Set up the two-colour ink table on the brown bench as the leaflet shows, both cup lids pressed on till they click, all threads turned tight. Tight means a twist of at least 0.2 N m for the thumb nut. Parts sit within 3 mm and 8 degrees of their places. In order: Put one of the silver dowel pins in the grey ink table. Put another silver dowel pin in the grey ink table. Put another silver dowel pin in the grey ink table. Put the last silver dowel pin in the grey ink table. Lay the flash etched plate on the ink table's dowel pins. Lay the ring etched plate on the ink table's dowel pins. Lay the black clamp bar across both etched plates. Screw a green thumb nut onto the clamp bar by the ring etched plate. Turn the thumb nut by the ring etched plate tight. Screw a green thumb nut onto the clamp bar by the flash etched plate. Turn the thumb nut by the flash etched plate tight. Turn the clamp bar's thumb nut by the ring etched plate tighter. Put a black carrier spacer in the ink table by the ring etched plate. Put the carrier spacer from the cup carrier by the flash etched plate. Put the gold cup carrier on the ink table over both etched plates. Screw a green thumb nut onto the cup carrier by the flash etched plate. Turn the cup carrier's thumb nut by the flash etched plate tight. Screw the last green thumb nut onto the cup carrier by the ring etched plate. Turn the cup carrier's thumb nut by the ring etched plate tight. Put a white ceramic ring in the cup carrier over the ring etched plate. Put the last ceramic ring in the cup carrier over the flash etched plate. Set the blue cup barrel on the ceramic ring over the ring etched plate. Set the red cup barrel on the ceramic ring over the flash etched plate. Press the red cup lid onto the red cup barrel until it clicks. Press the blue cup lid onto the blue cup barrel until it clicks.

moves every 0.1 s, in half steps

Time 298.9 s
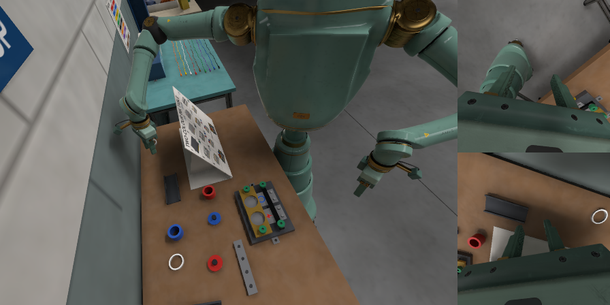C550 R403662394491599489430501571037e428571459 L600670341500600500428500431066e668601360

R455540585499530502500
R456540583498530503500
R455540585498530503500
R456542583499530502500
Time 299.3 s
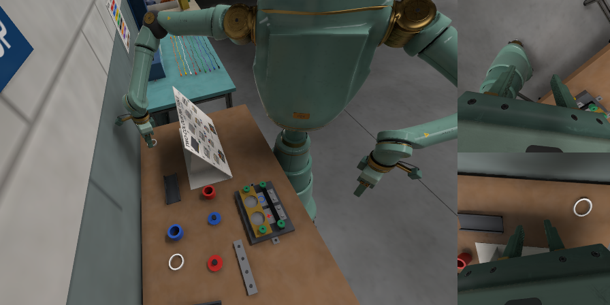C550 R393671412487599490448501585037e429568462 L600670341500600500428500431066e668601360

R456542583499530502500
R456544583500530504500
R457546581500530504500
R464544574499528502500
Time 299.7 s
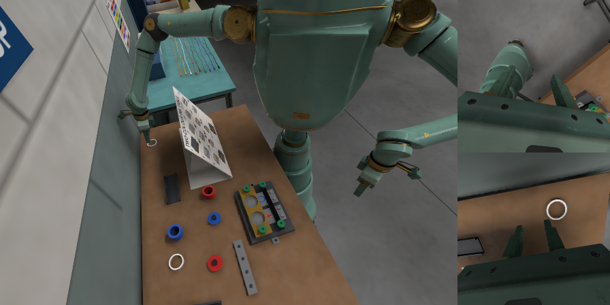C550 R383681431483598493469501595037e429571462 L600670341500600500428500431066e668601360

R469540560499524502500
R478534543501516503500
R486526524501508503500
R494516510
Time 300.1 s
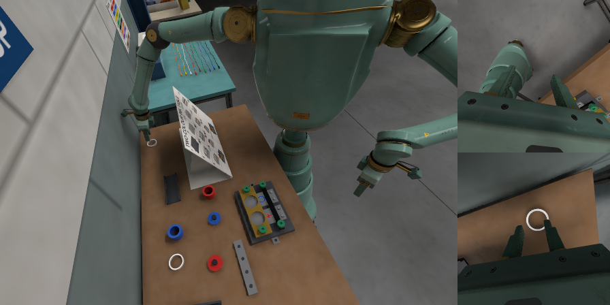C550 R378688440482598495481501598037e428577459 L600670341500600500428500431066e668601360

hold
hold
R501510503500500500463
R501522503
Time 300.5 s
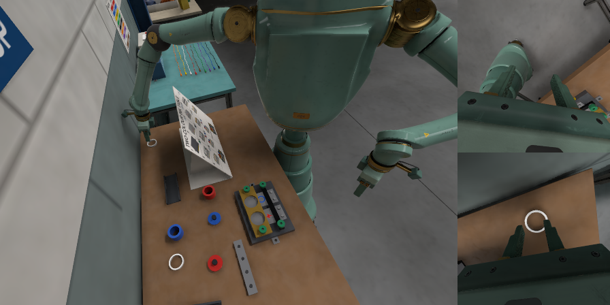C550 R378691441481598495482501598022e429579459 L600670341500600500428500431066e668601360

R503528504
R503526504
R501526503
R501524503
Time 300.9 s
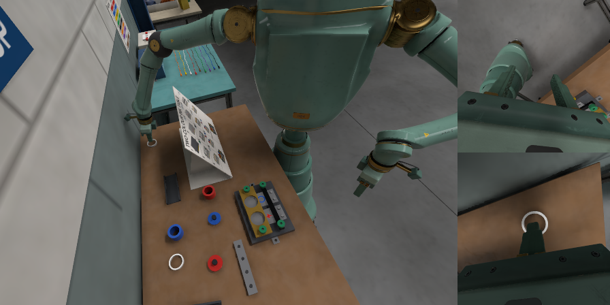C550 R378696441481598495482501598000e429585457 L600670341500600500428500431066e668601360

R501524503500502500500
R502520501
R502512501
R500504500
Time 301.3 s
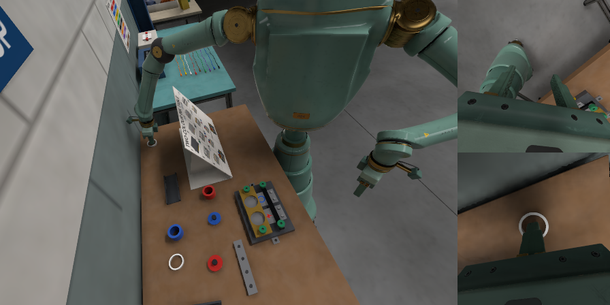C550 R378701442481598495482501598000e430589455 L600670341500600500428500431066e668601360

hold
hold
R502498501500500500525
hold
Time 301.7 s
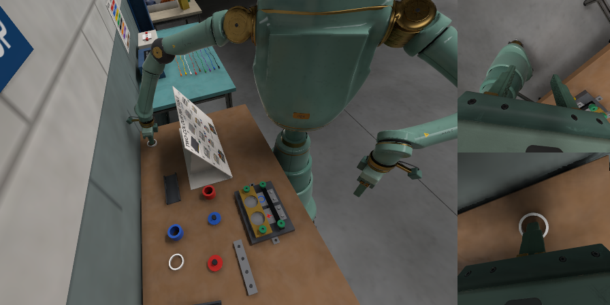C550 R378701442481598495482501598000e430589455 L600670341500600500428500431066e668601360

hold
R500500500
hold
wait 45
R500496500
